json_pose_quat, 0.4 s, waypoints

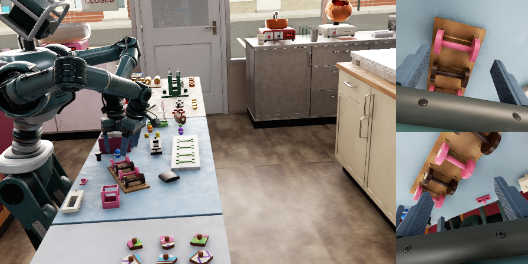R 373 -179 974, -28 10 -95, -33 -94 0, 82. L 317 -44 929, 0 1 -100, 92 40 1, 82. Base. Camera 591 -1632 1508, 2 95 -32, 100 -3 -5
{"right": {"position": [0.373, -0.179, 0.974], "rotation": [0.027, -0.975, 0.164, 0.149], "gripper": 0.082}, "left": {"position": [0.317, -0.044, 0.929], "rotation": [0.001, -0.549, -0.836, -0.003], "gripper": 0.082}, "base": [0.000, 0.000, 0.000]}

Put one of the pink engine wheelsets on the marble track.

{"right": {"position": [0.372, -0.183, 0.937], "rotation": [0.085, -0.874, 0.453, 0.156]}, "left": {"position": [0.317, -0.044, 0.928], "rotation": [-0.001, -0.552, -0.834, -0.004]}}
